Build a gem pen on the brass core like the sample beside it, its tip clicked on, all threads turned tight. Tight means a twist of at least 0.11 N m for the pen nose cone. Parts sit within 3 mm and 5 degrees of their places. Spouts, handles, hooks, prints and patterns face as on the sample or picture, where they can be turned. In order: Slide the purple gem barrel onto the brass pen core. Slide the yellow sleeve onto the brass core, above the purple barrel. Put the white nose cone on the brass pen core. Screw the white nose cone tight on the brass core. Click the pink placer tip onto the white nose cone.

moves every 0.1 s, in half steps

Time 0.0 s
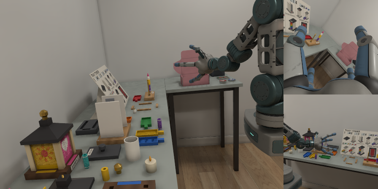C515 R565550543459507591591512540161t500407658i593500658m500593658r407500658e609496435

hold
R500494500
R500482500e500482500
R500466500e501464502
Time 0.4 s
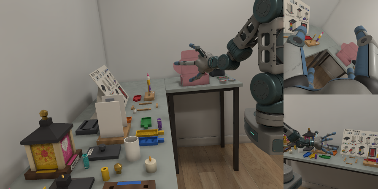C515 R565547543459507591591512540161t500407658i593500658m500593658r407500658e609495434

R501452502e501454498
R500448500e502456491
R500452500e500458494
R500456500e499458498
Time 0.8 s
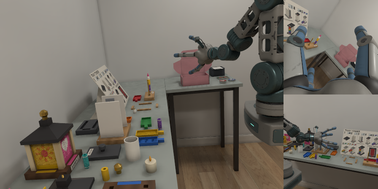C515 R565537543459507591591512540161t500407658i593500658m500593658r407500658e610486433

R500460500e498458501
R500466500e498458507
R500482500e498468513
hold
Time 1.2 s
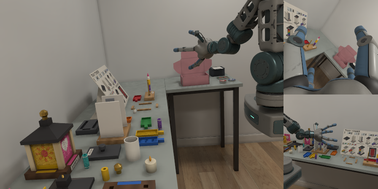C515 R565531543459507591591512540161t500407658i593500658m500593658r407500658e609478434

hold
hold
hold
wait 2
R498500501
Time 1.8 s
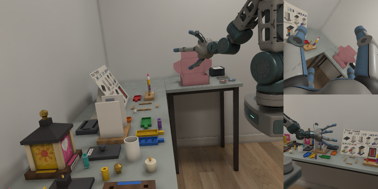C515 R565531543459507591591512540161t500407658i593500658m500593658r407500658e609478435

R496502501498500501500
R494506502496500499500
R490508503495500497500
R489512503495500497500
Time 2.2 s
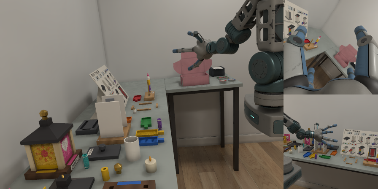C515 R563533543459510591591512540161t500407658i593500658m500593658r407500658e608477435

R485514505493500498500
R485518505491500498500
R483520505489500497500
R481524506488500495500
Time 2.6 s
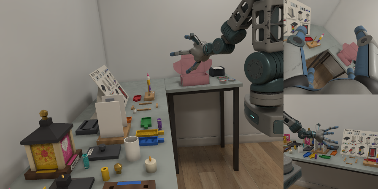C515 R560537545459517590591514539161t500407658i593500658m500593658r407500658e605477436

R480524508486500496500
R480526510484502496500
R482528510484502496500
R482530510484504496500
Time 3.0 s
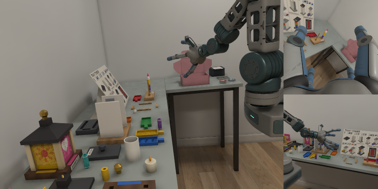C515 R556543546461528588592515536161t500407658i593500658m500593658r407500658e602477439

R483530512484506495500
R486530515482506495500
R490532516482508495500
R494532514480510496500
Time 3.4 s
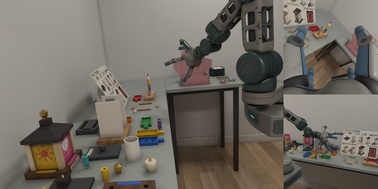C515 R553550549467540585594516529161t500407658i593500658m500593658r407500658e599478443

R495530516480512496500
R499528517482514495500
R506526519482516495500
R510524520480518496500
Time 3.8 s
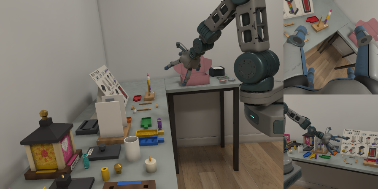C515 R554557553478553582597516516161t500407658i593500658m500593658r407500658e595478449

R515522521482522495500
R521520521482524495500
R525514520484526496500e501492552
R531510520485528498500e510490560
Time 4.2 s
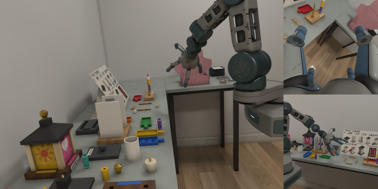C515 R557560556491563577599515499161t500407658i593500658m500593658r407500658e591478454

R546514528484534496500e517496568
R559512530482540497500e517500570
R556504520485538500500e513502557
R550498512490536501500e511500549
